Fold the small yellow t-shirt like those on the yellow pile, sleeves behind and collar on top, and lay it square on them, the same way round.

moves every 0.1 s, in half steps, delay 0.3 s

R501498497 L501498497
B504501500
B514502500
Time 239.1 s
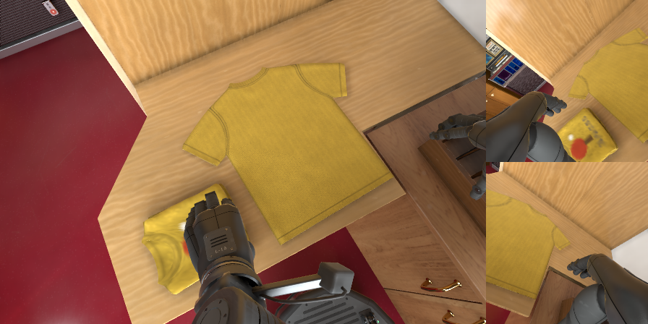C570 R591628296500600500467500594096t515488623i521606624m504606625r487607622l472604602e672610270 L495623263500600500533500406096t515512623i521394624m504394625r487393622l472396602e448605192

B527504500
B539506500
B549507500
B554508500
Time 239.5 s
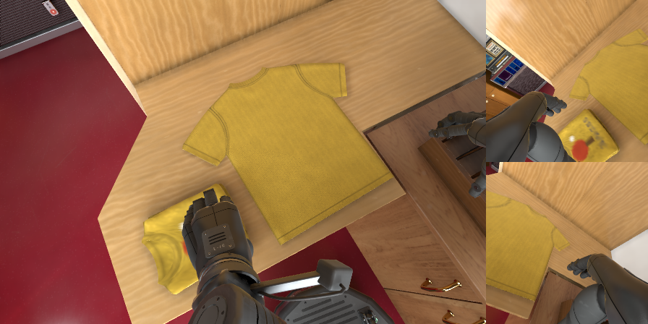C570 R590627298500600500467500594096t515488623i521606624m504606625r487607622l472604602e671610272 L494622265500600500533500406096t515512623i521394624m504394625r487393622l472396602e447605194

B554508499
B551508499
B544506500
B534505500
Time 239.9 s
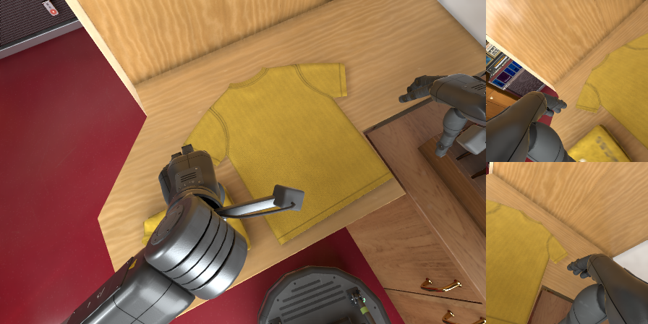C570 R579628318500600499467501594096t515488623i521606624m504606625r487607622l472604602e662610289 L483623286500600500533500406096t515512623i521394624m504394625r487393622l472396602e438605211

B520503500
hold
hold
hold
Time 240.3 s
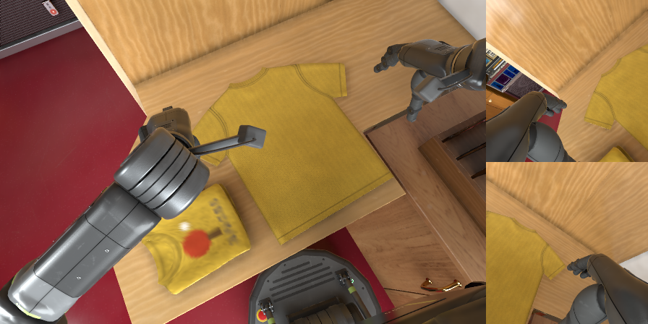C570 R571628334500600499467501594096t515488623i521606624m504606625r487607622l472604602e654610306 L475623301500600499533499406096t515512623i521394624m504394625r487393622l472396602e429605228

hold
hold
hold
hold
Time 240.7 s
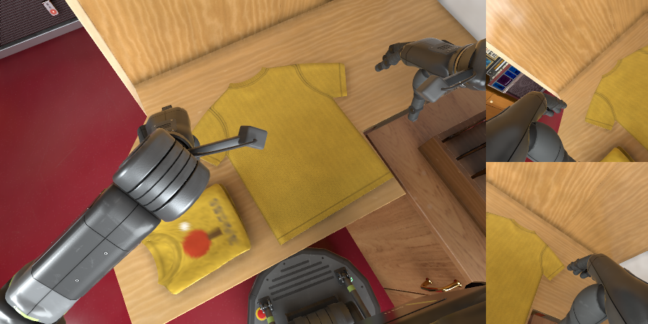C570 R572627332500600500467500594096t515488623i521606624m504606625r487607622l472604602e653610308 L475622300500600500533500406096t515512623i521394624m504394625r487393622l472396602e428605229

hold
hold
hold
hold
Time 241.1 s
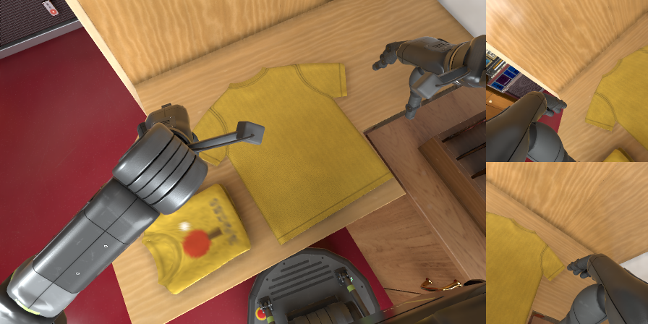C570 R571628334500600500467500594096t515488623i521606624m504606625r487607622l472604602e652610308 L475623301500600500533500406096t515512623i521394624m504394625r487393622l472396602e428605230

L500502500500502500500t500497501i500503501m500504500r500504500l500503502
L499506503500506500500t500491501i500509501m500509500r500510500l500507504
L499514507500512500500t500488501i500511501m500512500r500512500l500509505
L497520512500516500500t500488500i500512500m500512500r500512500l501509504
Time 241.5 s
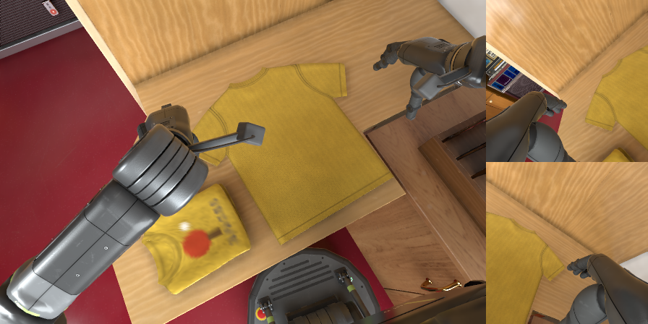C570 R571628334500600500467500594096t515488623i521606624m504606625r487607622l472604602e653610308 L475623301500600500533500406096t515512623i521394624m504394625r487393622l472396602e428605230

L495528515500522500500t500489500i500511500m500512500r500512500l501510504
L495534519500526500500t500488500i500511500m500512500r500512500l500509502
L494538522502528499500t500487500i500512500m500512500r500512500l500508501
L493540525502530499500t500495500i500501500m500501500r500504500l500505500
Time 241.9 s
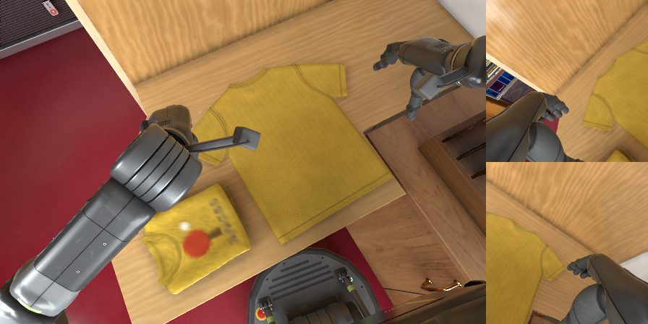C570 R571628333500600500467500594096t515488623i521606624m504606625r487607622l472604602e653610308 L474626303500600499525499403076t515499624i521408625m504407625r488407622l472406607e428607229

L492540523502530499500t500487499i500505500m500502500r500504500l500505500
L492540523500530500500t500499500m500504500r500503500
L494540522500530500500t500496500i500504500m500503500r500503500l500503500
L495540524500530500500t501486498i500510499m500507499
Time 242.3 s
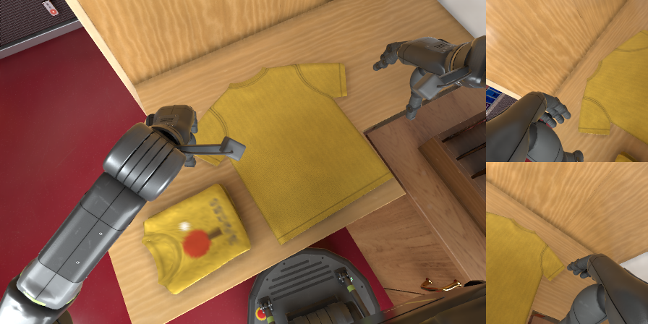C570 R571628333500600500467500594096t515488623i521606624m504606625r487607622l472604602e653610308 L473634308500600500505500400054t515487624i521418626m504417625r488419622l473416609e426613228

L495540524503530501500t500499500i500502500m500501500l500501500
L495540524503530501500t500504500i500499500m500501500
L495540524502532499500
L493538525500532500500e503516512
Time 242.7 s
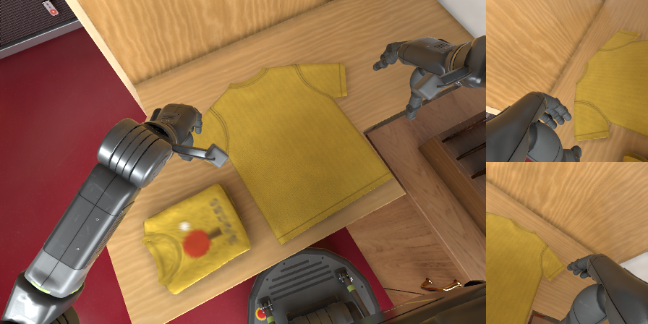C570 R571628333500600500467500594096t515488623i521606624m504606625r487607622l472604602e653610308 L472642313500600499485499401037t516476624i521426625m504423625r488422622l473419609e425618228

L493540525500530500500e504514514
L495540524500530500500
L495540524502530499500
L495538524502530499500
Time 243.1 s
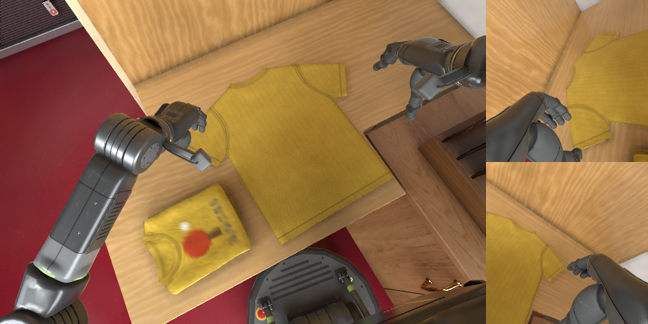C570 R571628333500600500467500594096t515488623i521606624m504606625r487607622l472604602e653610308 L470651318500600500463500407046t515484624i521422625m504422625r488422622l472420609e426623229

L492540523500530500500
L495540524500530500500
L495538524500530500500
L496536521502528499500
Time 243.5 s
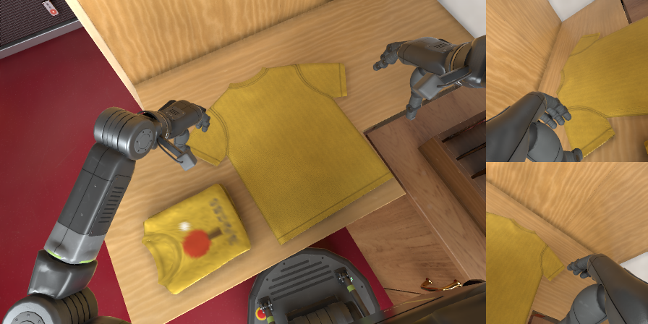C570 R571628333500600500467500594096t515488623i521606624m504606625r487607622l472604602e652610308 L469659323500600500445500416047t515484624i521422625m504422625r488422622l472420609e427626233

L494532518503524501500
L495526513501520502500
L498518510500514500500
L499510507500510500500
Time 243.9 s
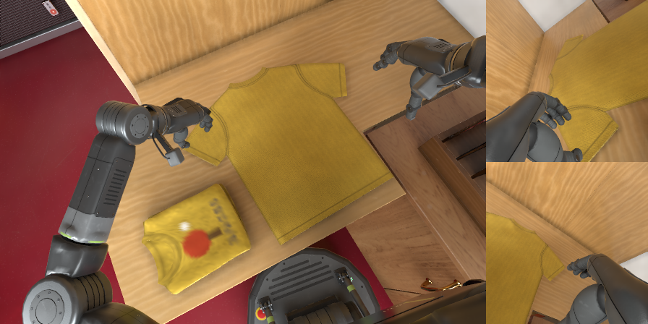C570 R571628334500600500467500594096t515488623i521606624m504606625r487607622l472604602e652610308 L468667328501600500430500429047t515484624i521422625m504422625r488422622l472420609e430631239

hold
hold
hold
hold
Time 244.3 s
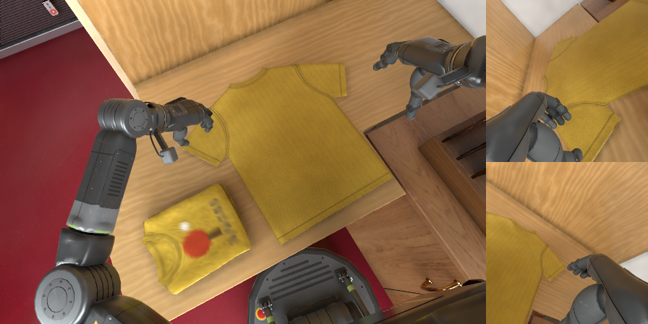C570 R571628333500600500467500594096t515488623i521606624m504606625r487607622l472604602e652610308 L467671331500600500423500436047t515484624i521422625m504422625r488422622l472420609e432633242

hold
hold
L501496497
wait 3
R498498496
R495502493496498502500
R486508487493498505500
R475518478486496508500e493506505
R464526465479494511500e490504507
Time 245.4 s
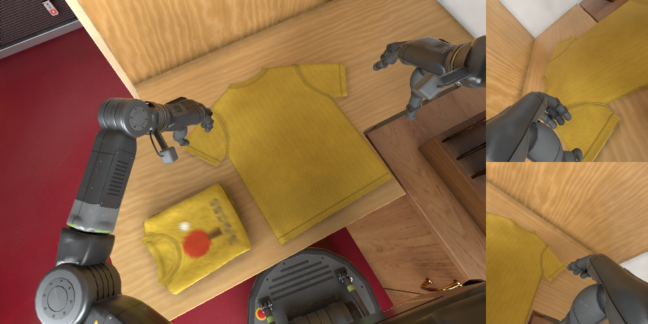C570 R571628333500600500467500594096t515488623i521606624m504606625r487607622l472604602e652610308 L468670330500600500423500436047t515484624i521422625m504422625r488422622l472420609e432633242

R454532452471492514500e484506509
R445536441464492517500e481512512
R437536429457494520500e482518514
R433538413447496523500e478522516
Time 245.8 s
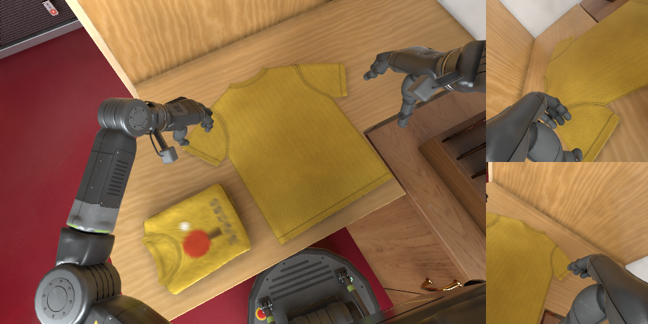C570 R566631329495599491464507593096t515488623i521606624m504606625r487607622l472604602e651611309 L468670331500600500423500436047t515484624i521422625m504422625r488422622l472420609e432633242

R429534400438498522500e475522517
R429526389429502521500e468526518
R430514380419506519500e468530518
R434502374409510517500e466534517
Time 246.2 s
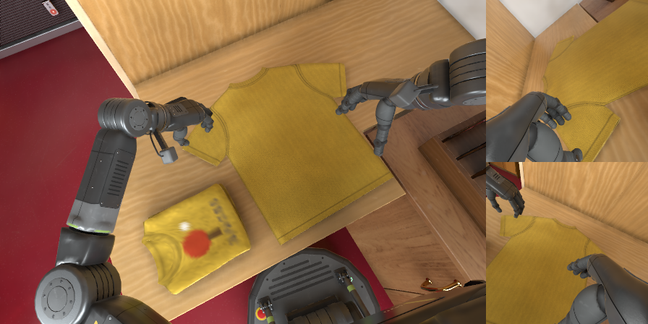C570 R553639315483591463458528586096t515488623i521606624m504606625r487607622l472604602e647614312 L468671330500600500423500436047t515484624i521422625m504422625r488422622l472420609e432633242

R437486377403514511500e466538517
R438472383393518504500e461544516
R439458396385522494500e461546514
R439448411378526484500e457550512
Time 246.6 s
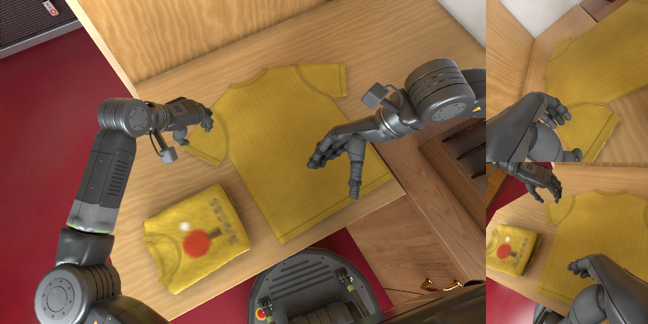C570 R539641290471557423454562563096t515488623i521606624m504606625r487607622l472604602e641619315 L467670330500600500423500436047t515484624i521422625m504422625r488422622l472420609e432633242

R437442433374528475500e458554509
R436442455372530465500e457556505
R435454484368530456500e458562503
R432466509372528448500e461554501
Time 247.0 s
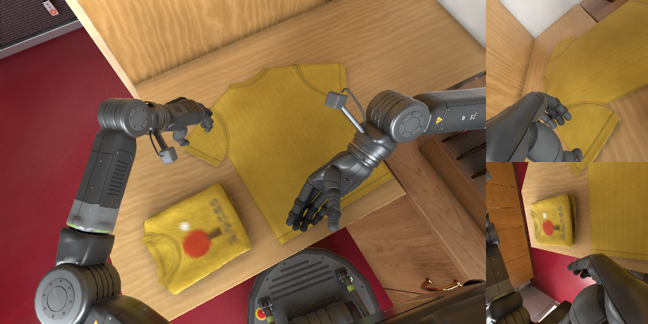C570 R526632269459491409461592509096t515488623i521606624m504606625r487607622l472604602e633627318 L467670330500600500423500436047t515484624i521422625m504422625r488422622l472420609e432633242

R507498501498500501500
hold
R505500502497502499500
hold
